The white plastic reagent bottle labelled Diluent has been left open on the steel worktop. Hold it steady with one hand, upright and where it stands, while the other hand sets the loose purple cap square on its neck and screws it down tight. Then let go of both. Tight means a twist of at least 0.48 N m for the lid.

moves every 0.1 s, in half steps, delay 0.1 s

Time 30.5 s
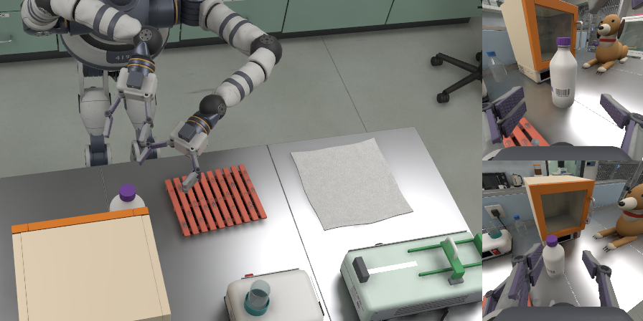C550 R472810519487544411401501515070e421786602 L494844518450521416414500551120e558832624

hold
hold
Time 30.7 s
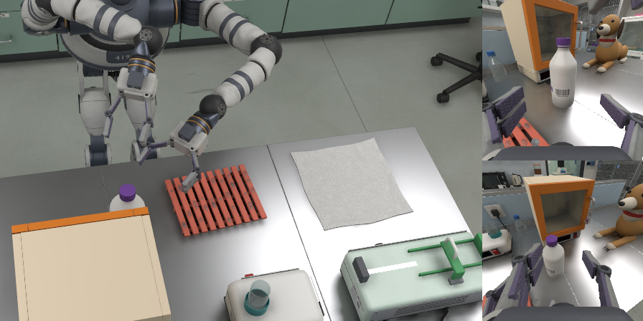C550 R472810519486544411401501515070e421786602 L494844518450521416414500551120e558832624

L500500500
hold
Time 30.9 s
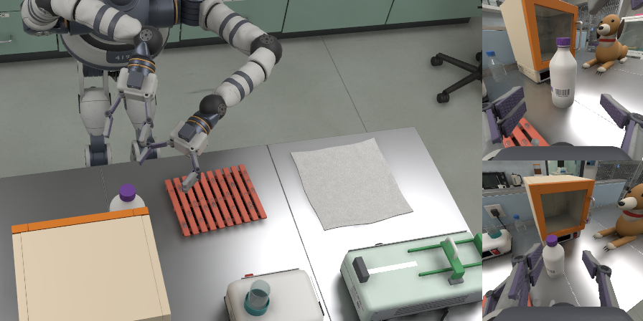C550 R472810519486544411401500515070e421786602 L494844518450521416414500551120e558832624

hold
hold
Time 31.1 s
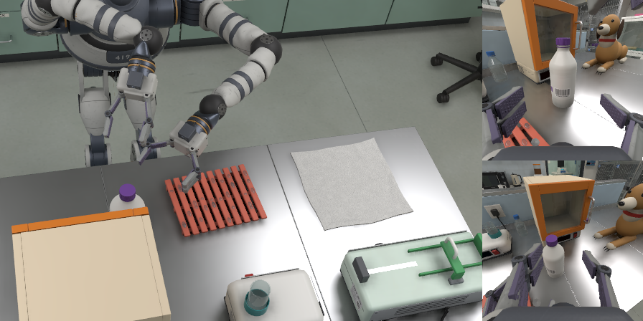C550 R472810519486544411401500515070e421786602 L494844518450521416414500551120e558832624

hold
hold
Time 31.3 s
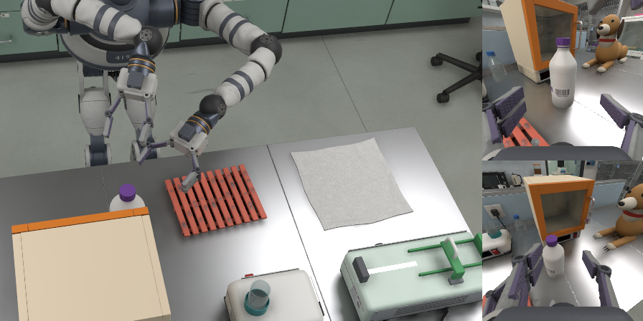C550 R472810519486544411401500515070e421786602 L494844518450521416414500551120e558832624

done
